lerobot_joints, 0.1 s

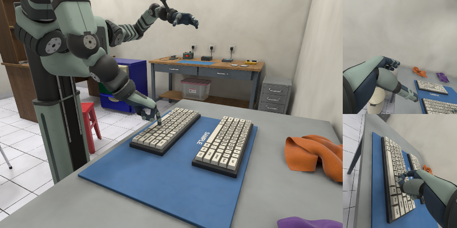R joints 144 22 -20 131 -29 11 -62, 417 -252 49, 1 0 -100, 85 52 1, 0, tips 27 66 79, 23 85 105, 5 34 54, -8 32 49. L joints 150 92 64 130 42 -9 -3, 446 224 343, 22 -88 -42, -98 -20 -9, 81, tips 13 10 103, 18 -89 104, 3 -89 105, -11 -90 102. Torso joints 686. Base. Camera 619 -776 311, -21 90 -37, 97 23 0
{"right_j1.pos": 143.7, "right_j2.pos": 21.8, "right_j3.pos": -20.3, "right_j4.pos": 131.3, "right_j5.pos": -28.5, "right_j6.pos": 11.4, "right_j7.pos": -62.4, "right_grip.pos": 0, "right_thumb_x.pos": 27.5, "right_thumb_y.pos": 65.8, "right_thumb_z.pos": 79.4, "right_index_x.pos": 23.3, "right_index_y.pos": 84.9, "right_index_z.pos": 104.5, "right_middle_x.pos": 4.7, "right_middle_y.pos": 34.1, "right_middle_z.pos": 53.7, "right_ring_x.pos": -8.1, "right_ring_y.pos": 31.7, "right_ring_z.pos": 49.3, "left_j1.pos": 149.8, "left_j2.pos": 92.0, "left_j3.pos": 64.1, "left_j4.pos": 129.5, "left_j5.pos": 42.4, "left_j6.pos": -9.1, "left_j7.pos": -2.6, "left_grip.pos": 100, "left_thumb_x.pos": 12.6, "left_thumb_y.pos": 10.3, "left_thumb_z.pos": 103.3, "left_index_x.pos": 17.8, "left_index_y.pos": -89.0, "left_index_z.pos": 104.3, "left_middle_x.pos": 3.4, "left_middle_y.pos": -89.5, "left_middle_z.pos": 105.3, "left_ring_x.pos": -10.6, "left_ring_y.pos": -90.1, "left_ring_z.pos": 102.1, "t1.pos": 686.5, "forward.pos": 0.0, "left.pos": 0.0, "turn_left.pos": 0.0}

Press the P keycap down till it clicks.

{"right_j1.pos": 143.3, "right_j2.pos": 23.8, "right_j3.pos": -22.6, "right_j4.pos": 125.6, "right_j5.pos": -29.0, "right_j6.pos": 5.8, "right_j7.pos": -62.7, "right_grip.pos": 1, "right_thumb_x.pos": 27.4, "right_thumb_y.pos": 65.8, "right_thumb_z.pos": 79.4, "right_index_x.pos": 24.3, "right_index_y.pos": 91.9, "right_index_z.pos": 102.5, "right_middle_x.pos": 4.7, "right_middle_y.pos": 34.2, "right_middle_z.pos": 53.6, "right_ring_x.pos": -8.1, "right_ring_y.pos": 31.7, "right_ring_z.pos": 49.2, "left_j1.pos": 149.7, "left_j2.pos": 92.1, "left_j3.pos": 64.0, "left_j4.pos": 129.5, "left_j5.pos": 42.3, "left_j6.pos": -9.1, "left_j7.pos": -2.7, "left_grip.pos": 100, "left_thumb_x.pos": 12.6, "left_thumb_y.pos": 10.3, "left_thumb_z.pos": 103.3, "left_index_x.pos": 17.8, "left_index_y.pos": -89.0, "left_index_z.pos": 104.3, "left_middle_x.pos": 3.4, "left_middle_y.pos": -89.5, "left_middle_z.pos": 105.3, "left_ring_x.pos": -10.6, "left_ring_y.pos": -90.1, "left_ring_z.pos": 102.1, "t1.pos": 686.7, "forward.pos": -0.3, "left.pos": -0.1, "turn_left.pos": 0.0}
